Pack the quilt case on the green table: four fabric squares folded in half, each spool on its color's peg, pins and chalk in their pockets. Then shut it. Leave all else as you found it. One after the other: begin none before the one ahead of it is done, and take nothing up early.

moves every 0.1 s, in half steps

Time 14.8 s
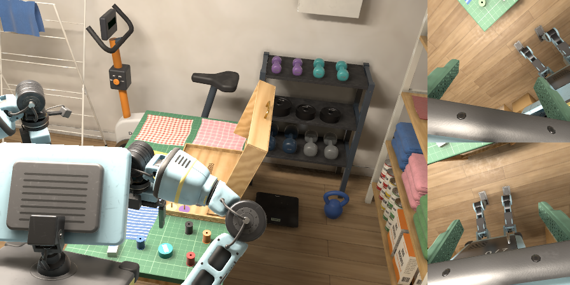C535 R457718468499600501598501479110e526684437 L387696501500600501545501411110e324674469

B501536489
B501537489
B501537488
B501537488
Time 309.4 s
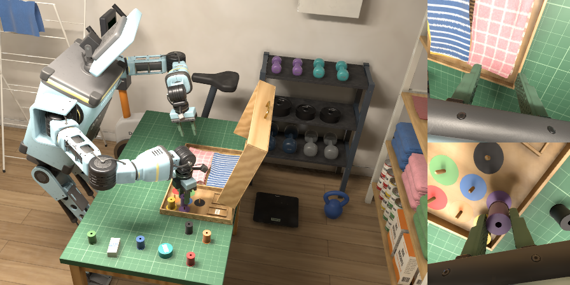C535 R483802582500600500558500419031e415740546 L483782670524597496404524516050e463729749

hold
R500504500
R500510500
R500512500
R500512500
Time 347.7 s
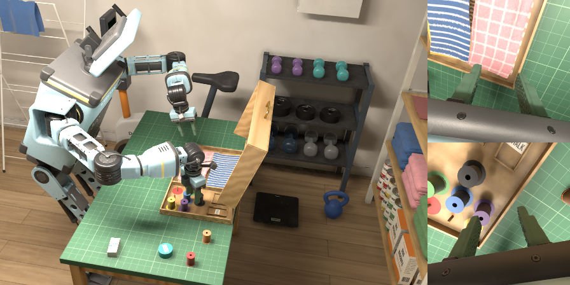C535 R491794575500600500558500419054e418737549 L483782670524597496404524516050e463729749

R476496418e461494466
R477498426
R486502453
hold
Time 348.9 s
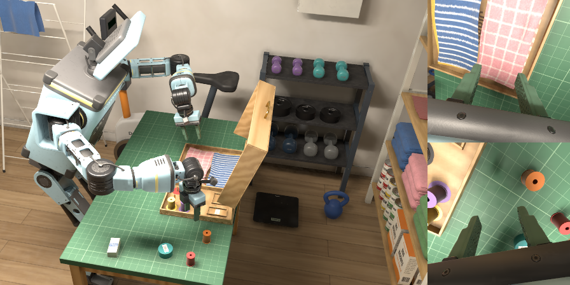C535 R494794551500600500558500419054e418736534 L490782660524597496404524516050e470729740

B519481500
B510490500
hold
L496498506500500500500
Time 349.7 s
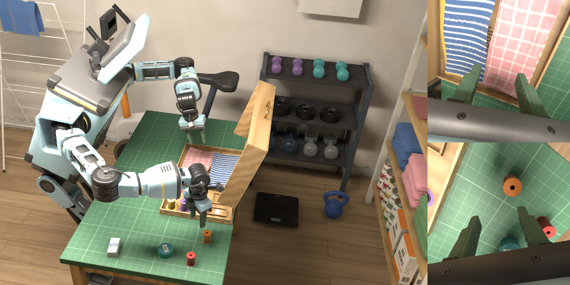C535 R498794545500600500558500419054e422736528 L494782654524597496404524516050e474729734

hold
R538518491
R568534480
R551528486
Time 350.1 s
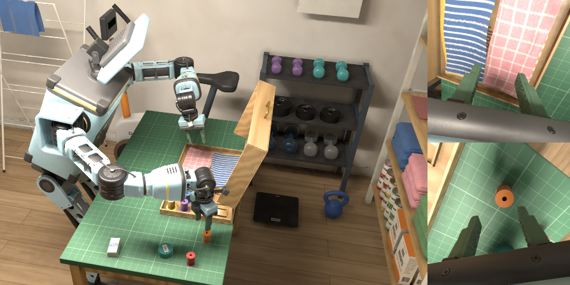C535 R505797543499600500558501419054e429738533 L494782654524597496404524516050e474729734

R518508496
R500500500
hold
hold
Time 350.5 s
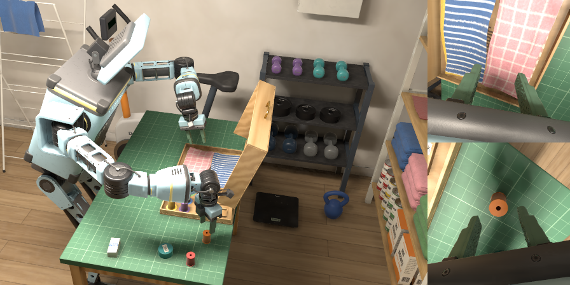C535 R507798542500600500558500419054e430739535 L494782654524597496404524516050e474729734

hold
R502502499
hold
hold
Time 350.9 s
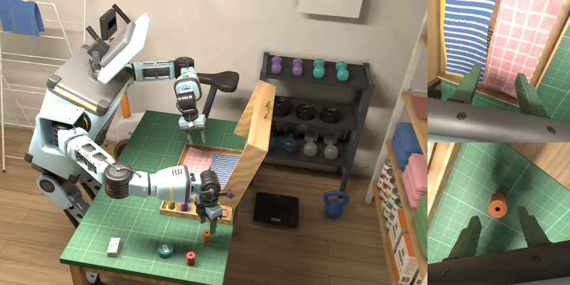C535 R508799542500600500558500419054e430739535 L494782654524597496404524516050e474729734

R501500502
hold
hold
R498520501500500500497
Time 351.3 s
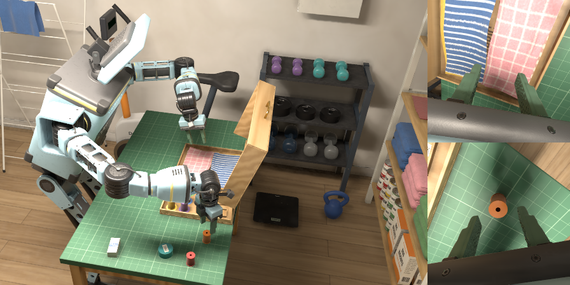C535 R508799543500600500558500419052e431739535 L494782654524597496404524516050e474729734

R498538501
R498546501500500500497
R500542500
R498534501
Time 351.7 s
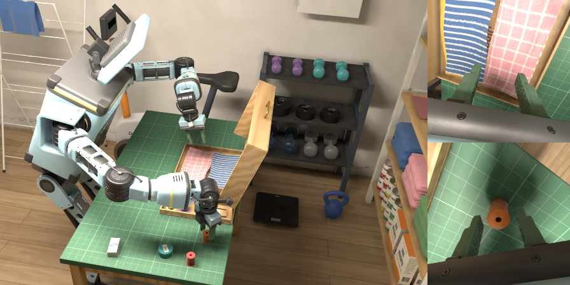C535 R507808543500600500558500419048e431743536 L494782654524597496404524516050e474729734

R500520500
R500514500
R500512500
R500508500
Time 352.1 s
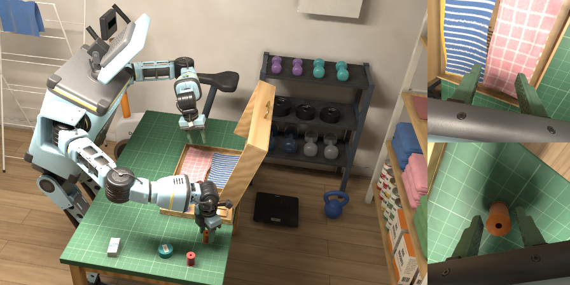C535 R507811543500600500559500419048e431745536 L494782654524597496404524516050e474729734

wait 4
R498500501
hold
hold
hold
R500500500500500500497
hold
hold
hold
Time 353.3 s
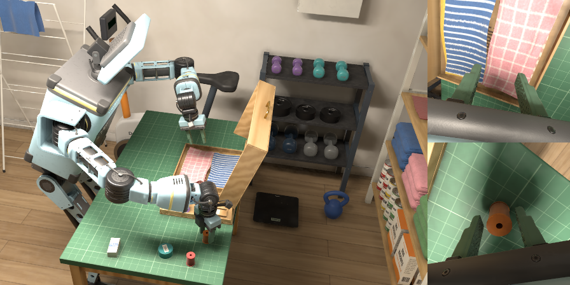C535 R507812543500600500559500419048e430745536 L494782654524597496404524516050e474729734

hold
hold
R500500500500500500497
hold
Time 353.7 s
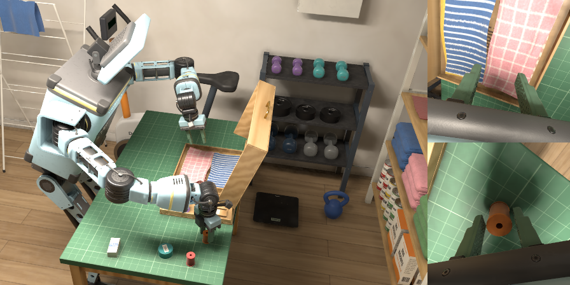C535 R507812543500600500559500419042e430745536 L494782654524597496404524516050e474729734

R500500500500500500497
hold
R500500500500500500497
hold
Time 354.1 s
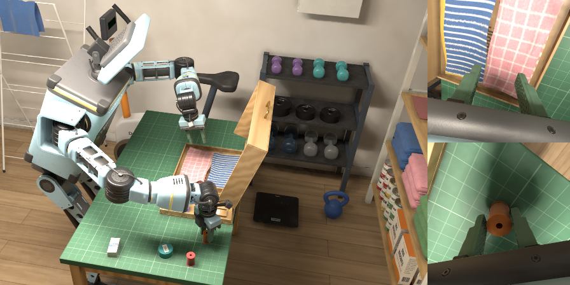C535 R507812543500600500559500419036e430745536 L494782654524597496404524516050e474729734

R500500500500500500497
hold
R500500500500500500497
hold
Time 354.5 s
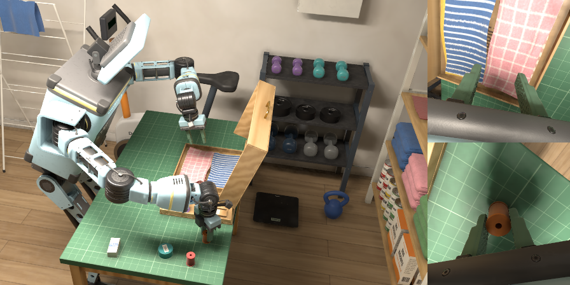C535 R507812543500600500559500419031e430745536 L494782654524597496404524516050e474729734

R500500500500500500497
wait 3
R500486500
R500472500e497480495
R500466500
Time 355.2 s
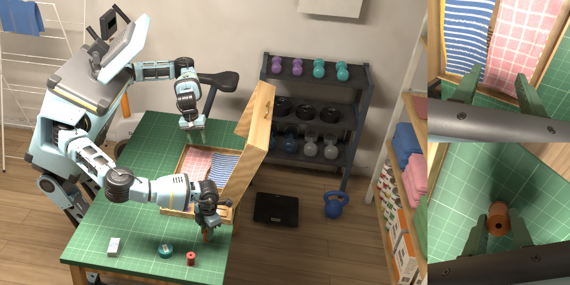C535 R507810543500600500558500419030e430744536 L494782654524597496404524516050e474729734

R498466501
R495462504
R495456509
R493452512
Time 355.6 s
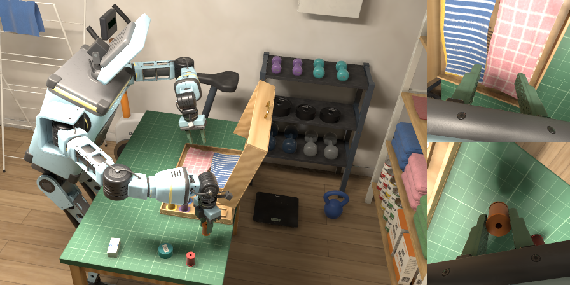C535 R506800544500600500558500419030e429740534 L494782654524597496404524516050e474729734

R489454514
R472468529
R452484548
R445490556e469492473
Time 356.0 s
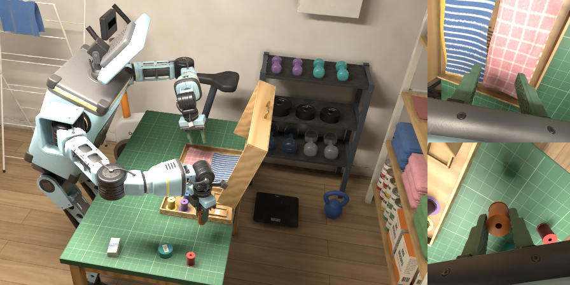C535 R500793550500600500558499419030e425737530 L494782654524597496404524516050e474729734

R444492558e473492477
R448494567e482496486
R456498575e496500497
R459500580e507502505
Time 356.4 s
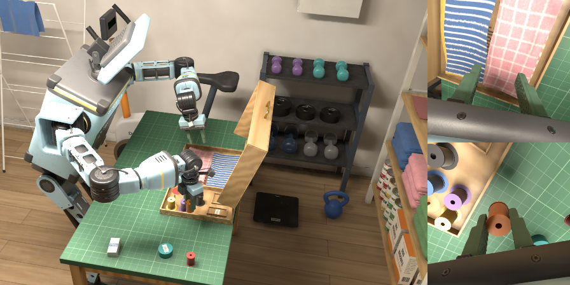C535 R489792565501600499558499419030e421736527 L494782654524597496404524516050e474729734

R459502580e511504508
R459500580e512502510
R457500581e519502515
R459500580e522502518
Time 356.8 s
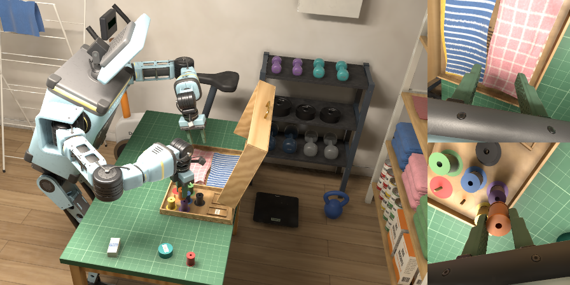C535 R480792583501600499558499419030e424736529 L494782654524597496404524516050e474729734

R462502577501500502500
R471508554
R482520531
R487526520503500501500
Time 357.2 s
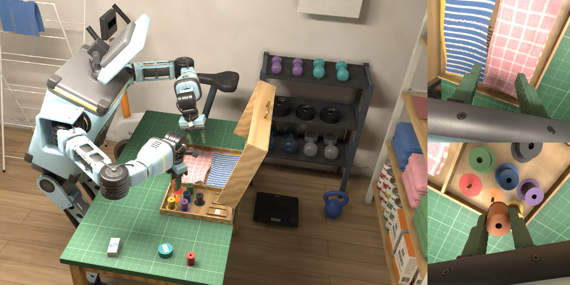C535 R474794595500600499558499419030e428738532 L494782655524597496404524516050e474729734

R490522516
R494512510
R497504504
hold
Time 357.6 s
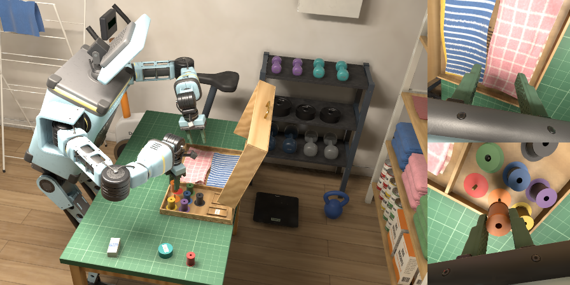C535 R472797597500600500558500419030e428740533 L494782654524597496404524516050e474729734

hold
R499508498
R499516498
R501520497
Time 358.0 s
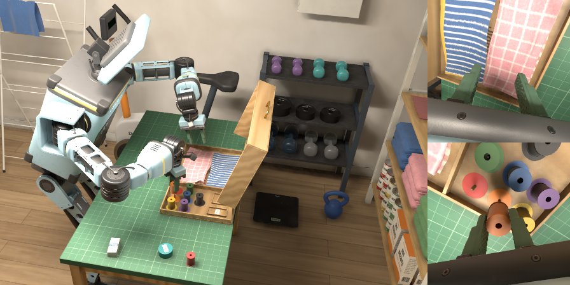C535 R472800597500600500558500419030e428741533 L494782654524597496404524516050e474729734

R502518499
R500512500
hold
hold
R500504500
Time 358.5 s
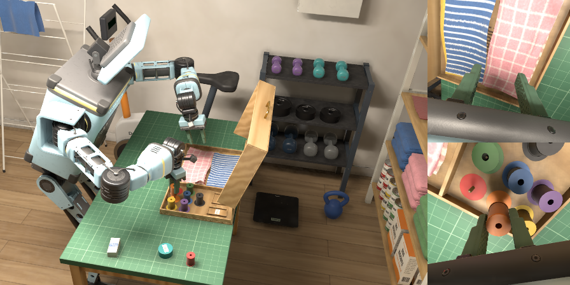C535 R472802597500600500558500419030e428742533 L494782654524597496404524516050e474729734

R502510499
R502512499
R500512500
R498516501
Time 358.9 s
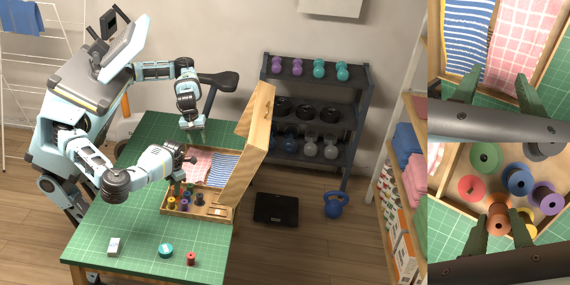C535 R472804597500600500558500419030e428743533 L494782654524597496404524516050e474729734

R498520501
R500522500
R500520500
R500512500
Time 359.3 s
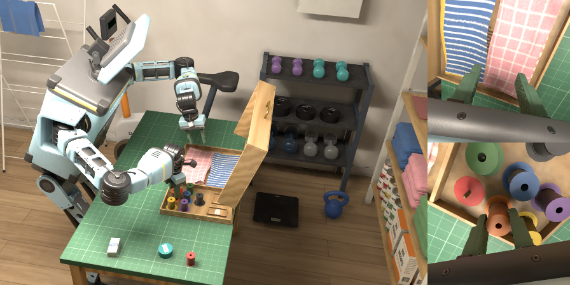C535 R472809597500600500558500419030e428746533 L494782654524597496404524516050e474729734

hold
hold
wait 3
R500500500500500500513
hold
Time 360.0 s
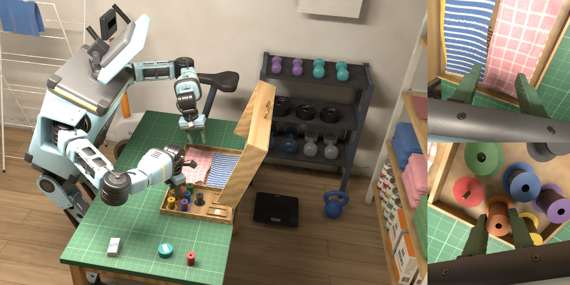C535 R472809597500600500558500419031e428746533 L494782654524597496404524516050e474729734

hold
hold
R500488500
R500468500e504476500
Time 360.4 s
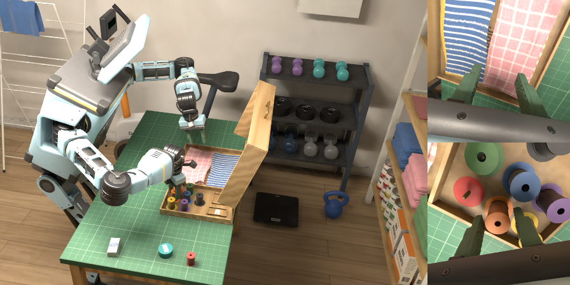C535 R472808597500600500558500419043e428746533 L494782654524597496404524516050e474729734

R500454500500500500503
R500450500
R500462500
R499482498
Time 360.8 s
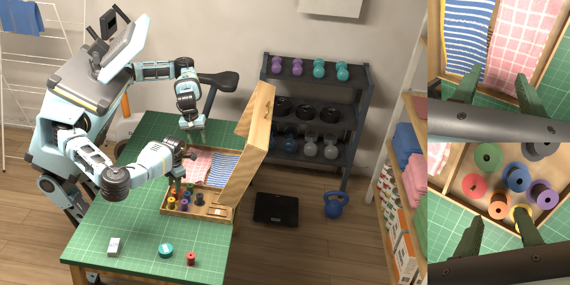C535 R472799597500600500558500419046e428740533 L494782654524597496404524516050e474729734

hold
hold
hold
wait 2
R505492482500500500504
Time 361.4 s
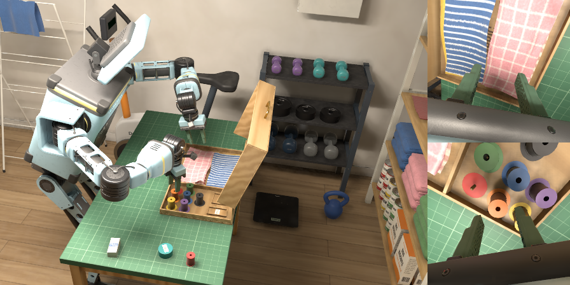C535 R472798597500600500558500419046e428740533 L494782654524597496404524516050e474729734

R509484464500500500508
R512482456
R510484453
R515492435
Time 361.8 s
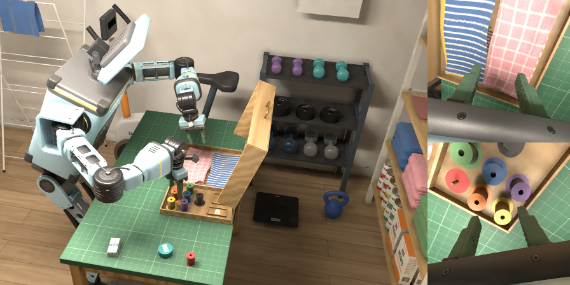C535 R475794586500600500559500419054e423738529 L494782654524597496404524516050e474729734

R523502415
R526506407
R525506405e470490479
R523506406497500499500
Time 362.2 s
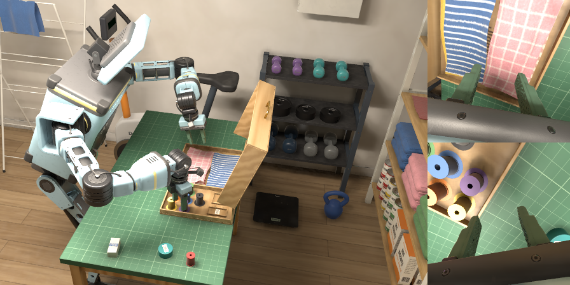C535 R480795566500600501558501419054e416737523 L494782654524597496404524516050e474729734

R525504405
R525506405
R525506405
R525506405
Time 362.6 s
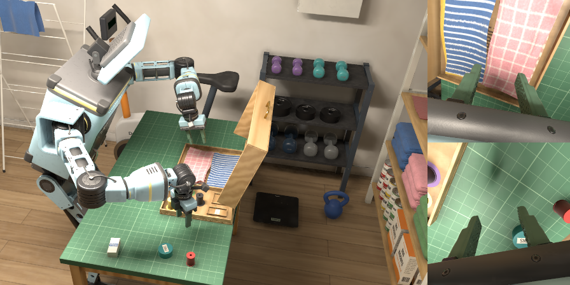C535 R485796547500600500559500419054e412738521 L494782654524597496404524516050e474729734

R525506405
R523506406
R525506405e510496506
R525506405e519494511
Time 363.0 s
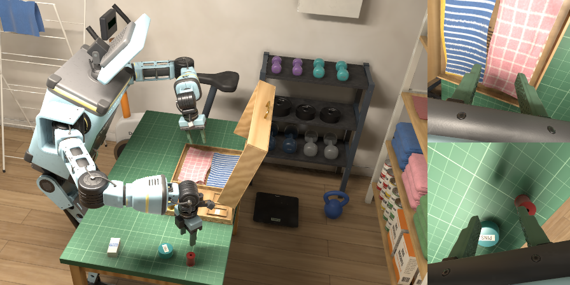C535 R491798524500600501558501419054e413738521 L494782654524597496404524516050e474729734

R524504413
R514504446
hold
R500500500
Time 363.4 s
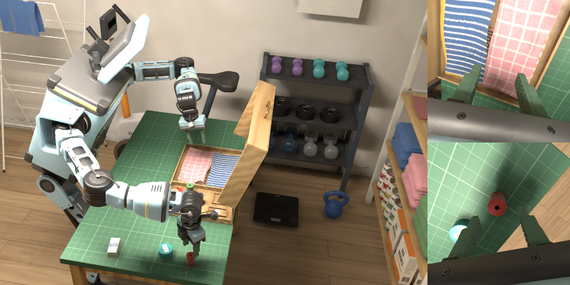C535 R493798514500600500559501419054e416738524 L494782654524597496404524516050e474729734

hold
R500504500499500498497
R501520502
R500536504500500500497
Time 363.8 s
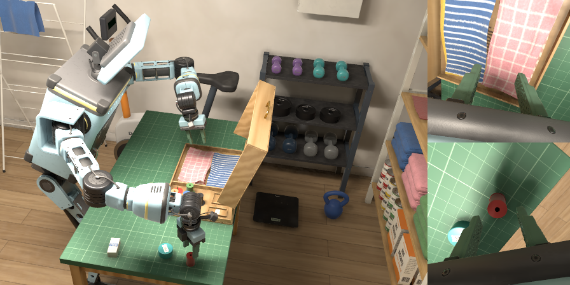C535 R493801515500600500559500419048e416739523 L494782654524597496404524516050e474729734

R500544504
R499542503
R501532502
R501520502
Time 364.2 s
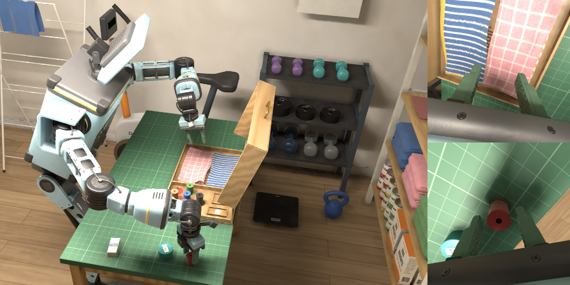C535 R493809515500600500559500419048e417743524 L494782654524597496404524516050e474729734

R501514502
R500514500500500500497
R499510498500500500497
hold
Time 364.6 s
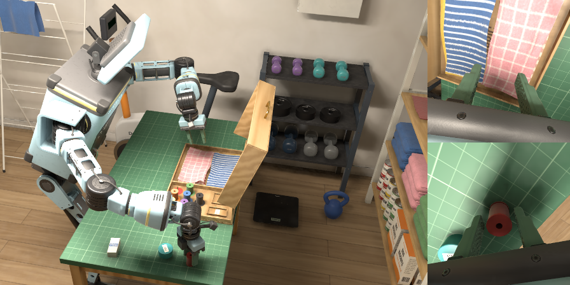C535 R493812515500600500559500419045e417744525 L494782654524597496404524516050e474729734

hold
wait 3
R500500500500500500497
hold
R500500500500500500497
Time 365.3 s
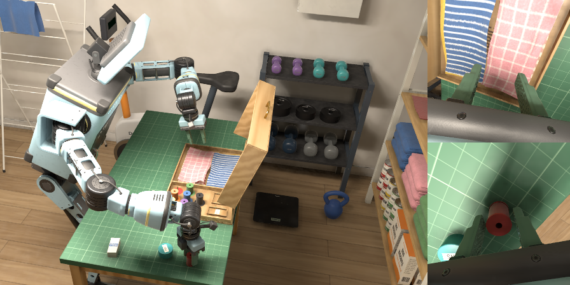C535 R493812515500600500559500419042e417744525 L494782654524597496404524516050e474729734

hold
R500500500500500500497
hold
R500500500500500500497
